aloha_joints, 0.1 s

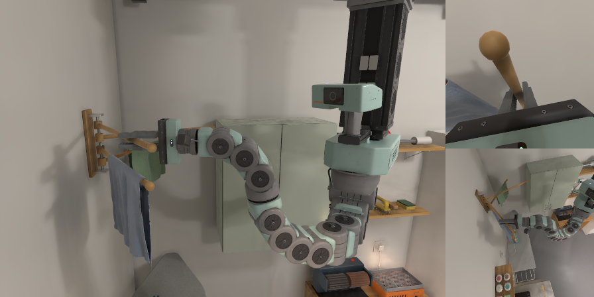R joints -5 30 22 20 -17 -26 -85, 706 -439 1775, 55 -83 0, -1 0 100, 16. Torso joints 571. Base. Camera 1115 187 1916, -78 -59 -23, -60 80 0
[-0.095, 0.516, 0.392, 0.347, -0.303, -0.460, -1.492, 0.14, 0.571, 0.000, 0.000, 0.000]

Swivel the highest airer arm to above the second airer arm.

[-0.117, 0.525, 0.383, 0.331, -0.366, -0.446, -1.491, 0.09, 0.571, 0.000, 0.000, 0.000]
